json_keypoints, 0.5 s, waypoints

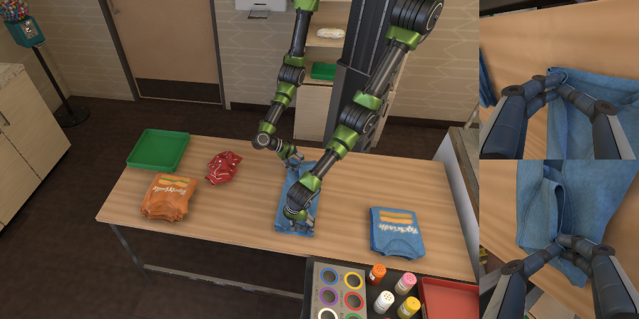R 355 26 40, -30 41 -86, 69 -53 -49, 0, tips 0 -5 141, 12 6 144, -12 7 144. L 575 274 27, -28 38 -88, 46 -75 -47, 0, tips 0 5 141, 12 -8 145, -12 -6 144. Base. Camera 1184 652 1190, -42 -54 -73, -75 66 -6
{"right": {"points": [390.8, -22.9, 143.0, 347.9, 31.6, 44.6, 361.6, 20.9, 34.7], "thumb": [0.0, -5.1, 141.0], "index": [11.5, 6.0, 144.5], "middle": [-11.5, 7.0, 144.5]}, "left": {"points": [608.9, 227.6, 132.1, 579.6, 266.1, 21.8, 570.4, 281.1, 31.3], "thumb": [0.0, 5.2, 141.2], "index": [11.5, -7.9, 144.7], "middle": [-11.5, -6.2, 144.2]}, "base": [0.0, 0.0, 0.000]}

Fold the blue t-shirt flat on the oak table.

{"right": {"points": [382.3, -11.8, 150.5, 343.1, 32.9, 44.4, 372.7, 8.7, 31.0], "thumb": [0.0, -19.7, 146.1], "index": [11.5, 19.5, 146.8], "middle": [-11.5, 17.6, 146.2]}, "left": {"points": [602.1, 235.8, 142.3, 589.8, 250.5, 22.1, 569.5, 283.1, 35.0], "thumb": [0.0, 19.7, 145.4], "index": [11.5, -18.1, 146.9], "middle": [-11.5, -18.0, 146.7]}, "base": [-0.2, 0.3, 0.000]}
